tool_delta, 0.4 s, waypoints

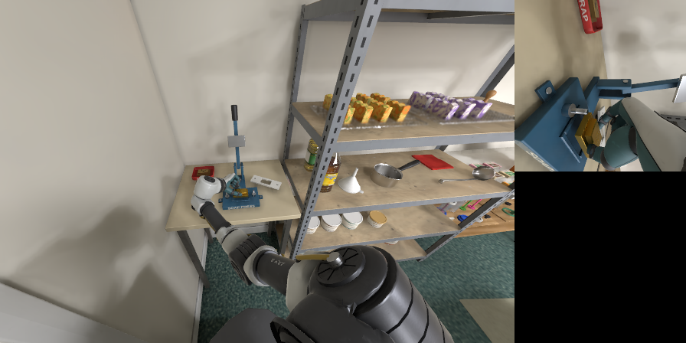R -80 596 594, 69 72 13, -14 -4 99, 15, tips 17 27 125, 18 68 126, 7 45 63, -10 43 56, -22 42 51. Base. Head -44 38. Camera 658, 1 63 78, 100 -1 0

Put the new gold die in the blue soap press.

R509498508499499500486t501525492i502473490m500500501r500500500l501500500 B500500500
